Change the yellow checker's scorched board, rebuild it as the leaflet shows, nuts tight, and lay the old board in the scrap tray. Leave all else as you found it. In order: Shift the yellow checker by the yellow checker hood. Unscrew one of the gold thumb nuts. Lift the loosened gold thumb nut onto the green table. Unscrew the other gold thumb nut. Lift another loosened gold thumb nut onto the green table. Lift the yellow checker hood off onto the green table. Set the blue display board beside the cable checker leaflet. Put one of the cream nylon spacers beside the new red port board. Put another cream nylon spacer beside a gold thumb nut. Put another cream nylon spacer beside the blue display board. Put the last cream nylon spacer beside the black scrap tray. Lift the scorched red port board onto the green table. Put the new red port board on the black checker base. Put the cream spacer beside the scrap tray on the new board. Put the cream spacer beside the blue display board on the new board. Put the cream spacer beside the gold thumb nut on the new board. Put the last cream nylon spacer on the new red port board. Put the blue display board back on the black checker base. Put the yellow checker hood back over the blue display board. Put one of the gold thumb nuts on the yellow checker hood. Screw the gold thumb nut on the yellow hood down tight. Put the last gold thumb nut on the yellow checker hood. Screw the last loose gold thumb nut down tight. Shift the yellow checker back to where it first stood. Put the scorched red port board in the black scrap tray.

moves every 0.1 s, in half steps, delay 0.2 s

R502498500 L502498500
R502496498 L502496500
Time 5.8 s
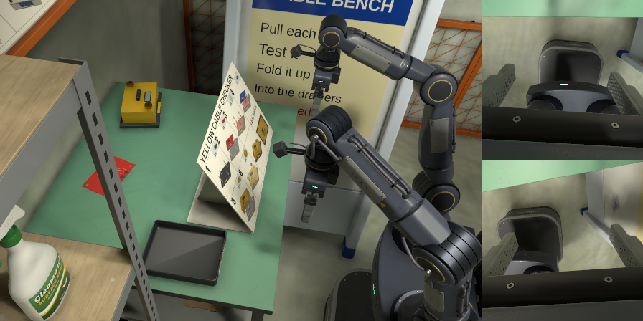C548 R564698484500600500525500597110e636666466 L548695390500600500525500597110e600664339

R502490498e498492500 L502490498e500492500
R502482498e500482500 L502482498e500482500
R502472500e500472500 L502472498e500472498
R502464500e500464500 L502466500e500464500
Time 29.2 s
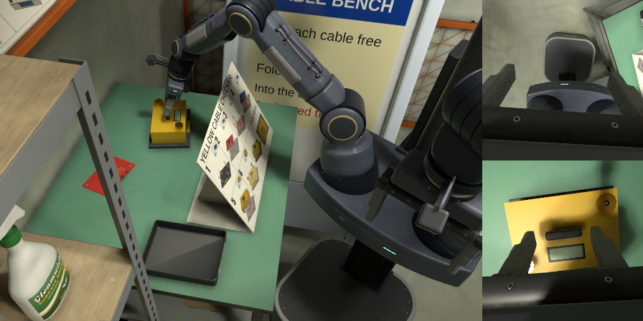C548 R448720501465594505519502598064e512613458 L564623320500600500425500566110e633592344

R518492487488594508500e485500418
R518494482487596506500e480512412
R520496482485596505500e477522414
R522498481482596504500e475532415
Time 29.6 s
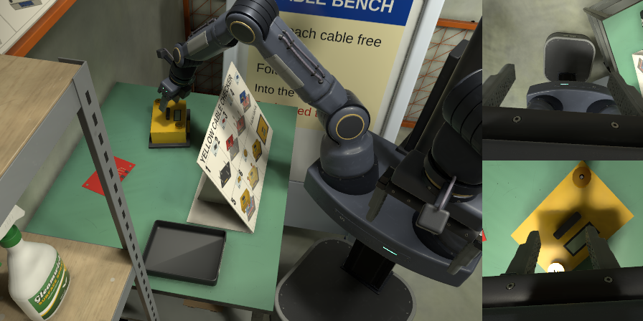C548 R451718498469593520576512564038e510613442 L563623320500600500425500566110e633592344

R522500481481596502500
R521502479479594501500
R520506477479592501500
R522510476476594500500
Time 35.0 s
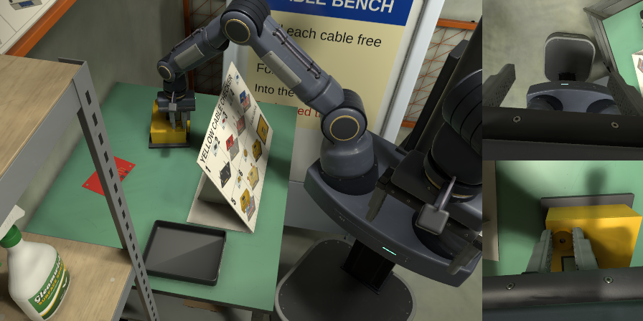C548 R459730487500600501404500471023e509617459 L563623320500600500425500566110e633593344

R504498500500496500500
hold
R504498500500502500510
R504498500500502500509
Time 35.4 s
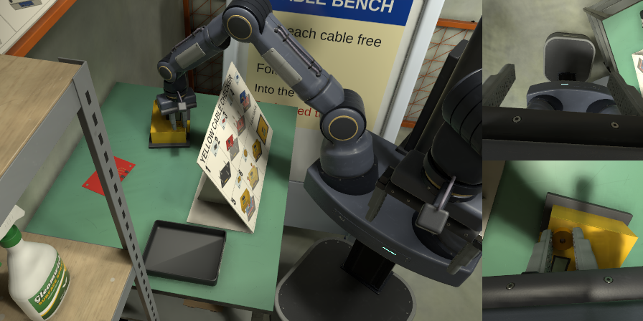C548 R459730487500600501408500460023e509617460 L563623320500600500425500566110e633593344

hold
hold
R500498500500508500500
R500498500500548500500
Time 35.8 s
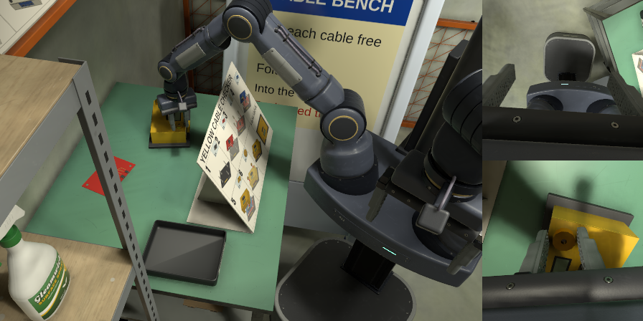C548 R459730487500600501408500461032e509617460 L564623320500600500425500566110e633593344

R502498499500590500500
R502498499500612500500
R503498501500616500500e485508467
R503498501500616500500
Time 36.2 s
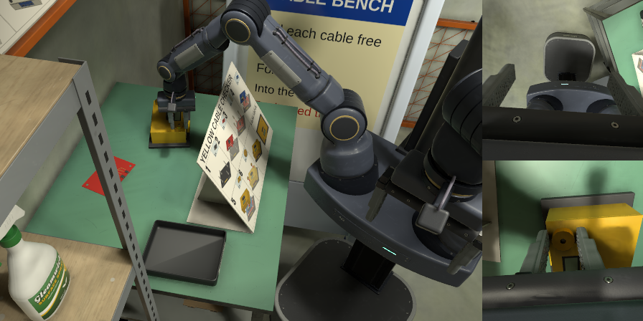C548 R459731487501600500401500512032e507618456 L564623320500600500425500566110e633593344

R503498501500614500500
R504498500500616500500
R504498500500616500500
R502498499500616500500e484514466
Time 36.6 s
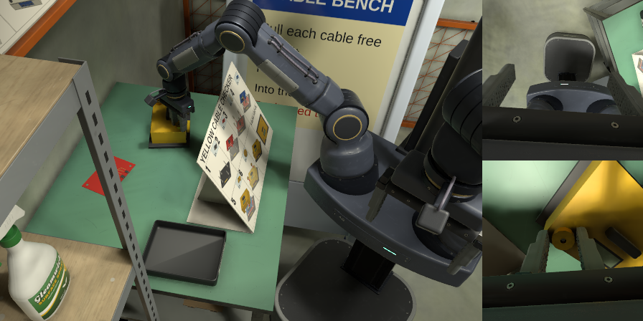C548 R459730487501600500452501588032e504620450 L564623320500600500425500566110e633593344

R502498499500614500500
R502498499500614500500
R503498501500616500500
R503498501502614499500
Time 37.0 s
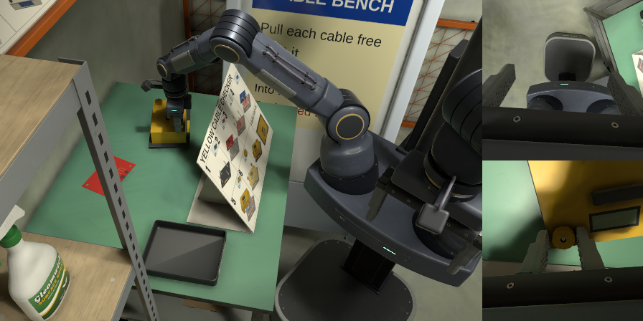C548 R459730487500600499533501594032e502622444 L564623320500600500425500566110e633592344

R502498499500614500500e486522467
R502498499501614502500
R503498501501616502500
R503498501500616500500
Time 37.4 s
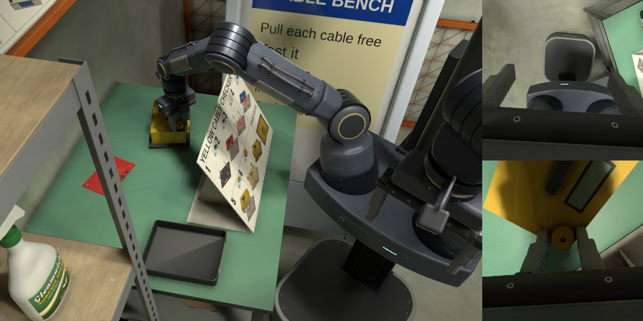C548 R459730487500600499587500549032e499626437 L564623320500600500425500566110e633593344

R503498501500616500500
R502498499500616500500e487528468
R504498500500616500500
R503498501500616500500
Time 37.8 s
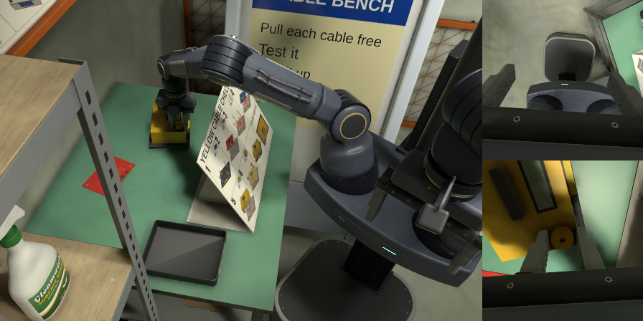C548 R459730487500600500595500468032e497631432 L564623320500600500425500566110e633592344

R503498501501614502500
R503500501501614502500e490530474
R503498501500616500500
R502498499500616500500
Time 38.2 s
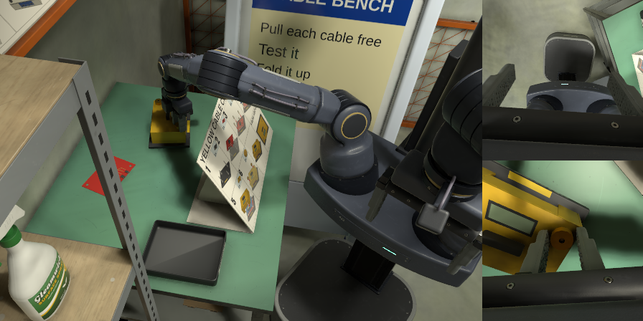C548 R459730487499600500540500408032e495636427 L564623320500600500425500566110e633592344

R502498499500608500500
R503498501500570500500
R503498501500526500500
hold
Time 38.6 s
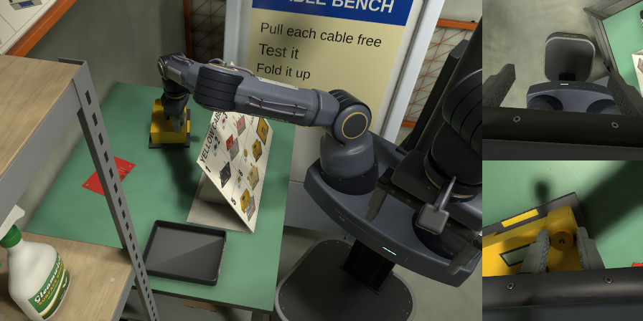C548 R459730487500600500471500404032e493641424 L564623320500600500425500566110e633592344

R503498501500500500468
hold
hold
hold
hold
